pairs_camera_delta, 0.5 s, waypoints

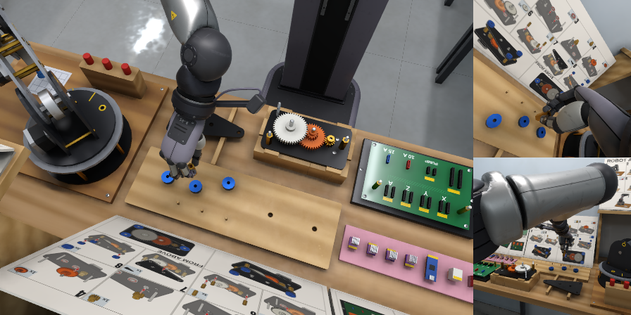R -77 14 591, 2 42 91, -52 78 -35, 5, tips 13 31 104, 20 47 105, 5 49 105, -8 35 50. Base. Camera 661, -2 -42 -91

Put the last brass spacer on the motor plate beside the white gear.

position x=+101 y=-89 z=+22 rotation rx=+0.6 ry=+10.4 rz=+23.5 grip=-5 thumb thumb_x=+0 thumb_y=+6 thumb_z=-2 index index_x=-1 index_y=-2 index_z=-1 middle middle_x=+0 middle_y=-3 middle_z=-1 ring ring_x=+0 ring_y=+0 ring_z=-1 | base forward=+0 left=+0 turn_left=+0.0
